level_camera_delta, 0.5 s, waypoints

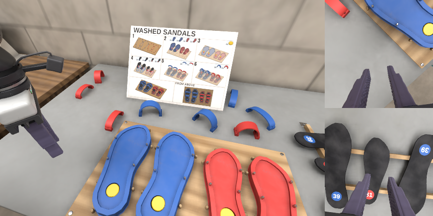R 543 326 181, -1 100 0, -29 0 -96, 35. L -267 322 227, 1 100 0, 61 -1 -79, 35. Base. Camera 436, 0 66 75, 100 0 0

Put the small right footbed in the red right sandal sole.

R501530506501499504540 L500500500 B500500500
